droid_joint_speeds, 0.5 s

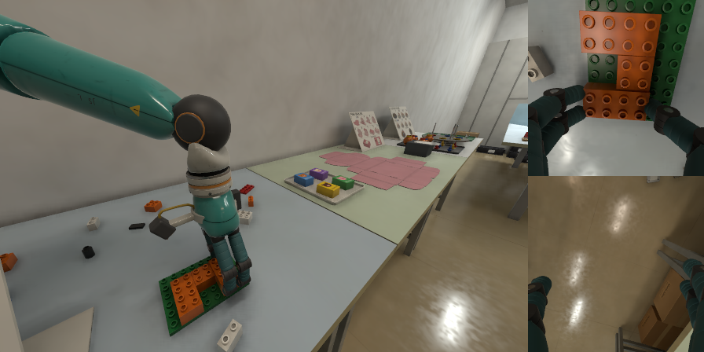R joints 74 107 -64 113 106 -85 -57, 352 -443 248, -1 0 -100, 14 99 0, 126, tips 0 -75 146, 12 74 147, -12 74 147. L joints 75 61 -85 116 -103 69 131, 375 180 34, -2 -5 -100, 53 85 -5, 57, tips 0 37 145, 12 -38 146, -12 -37 146. Torso joints 482. Base. Head 22 22. Camera 194 34 294, 86 34 -38, 37 -93 0

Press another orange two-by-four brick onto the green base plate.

[0.00, 0.00, 0.00, 0.00, 0.00, 0.00, 0.00, 0.00, 0.000, 0.000, 0.000, 0.000, 0.000, 0.000, 0.000, 0.000, 0.000, 0.01, -0.02, -0.05, -0.02, -0.02, -0.05, 0.01, 0.67, 0.000, 0.000, 0.000, 0.000, 0.000, 0.000, 0.000, 0.000, 0.000, -0.001, 0.000, 0.000, 0.000, 0.00, 0.00]
